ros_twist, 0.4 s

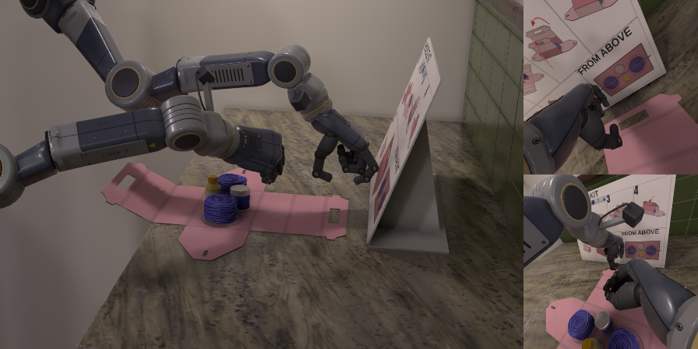R 592 89 1015, -22 76 -61, 94 32 6, 0, tips 14 43 122, 21 52 126, 4 50 125, -13 51 121, -27 53 109. L 724 163 966, -3 -1 -100, -97 -26 3, 23, tips 17 -20 107, 17 -74 108, 6 -44 74, -10 -40 66, -21 -39 60. Base. Camera 1079 -1264 1470, -32 89 -32, 94 35 4

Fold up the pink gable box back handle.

right_twist: {linear: {x: -0.012, y: -0.011, z: -0.048}, angular: {x: 0.00, y: 0.00, z: -0.03}}
right_gripper: {position: 0.000}
right_thumb: {thumb_x: 0.000, thumb_y: 0.000, thumb_z: 0.000}
right_index: {index_x: 0.000, index_y: 0.000, index_z: 0.000}
right_middle: {middle_x: 0.000, middle_y: 0.000, middle_z: 0.000}
right_ring: {ring_x: 0.000, ring_y: 0.000, ring_z: 0.000}
right_little: {little_x: 0.000, little_y: 0.000, little_z: 0.000}
left_twist: {linear: {x: -0.039, y: -0.035, z: -0.058}, angular: {x: 0.01, y: 0.02, z: -0.06}}
left_gripper: {position: 0.015}
left_thumb: {thumb_x: 0.002, thumb_y: -0.016, thumb_z: -0.001}
left_index: {index_x: 0.000, index_y: 0.013, index_z: 0.000}
left_middle: {middle_x: 0.000, middle_y: 0.000, middle_z: 0.000}
left_ring: {ring_x: 0.000, ring_y: 0.000, ring_z: 0.000}
left_little: {little_x: 0.000, little_y: 0.000, little_z: 0.000}
cmd_vel: {linear: {x: 0.000, y: 0.000}, angular: {z: 0.000}}
